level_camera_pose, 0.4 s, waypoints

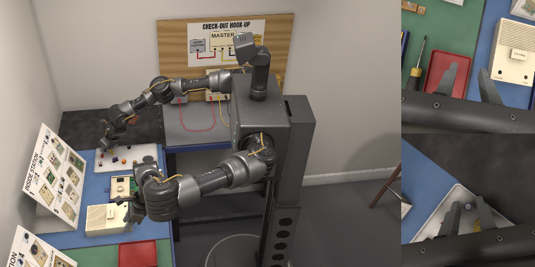R -486 1355 1548, -44 85 28, 55 0 84, 28. L -278 1228 967, -47 88 -6, -13 0 99, 36. Base. Camera 1382, 0 63 78, 100 0 0
R379839637456585528555500584028 L431807492453588494487500599036 B500500500

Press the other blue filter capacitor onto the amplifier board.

R379838637456585528554500584000 L430807492
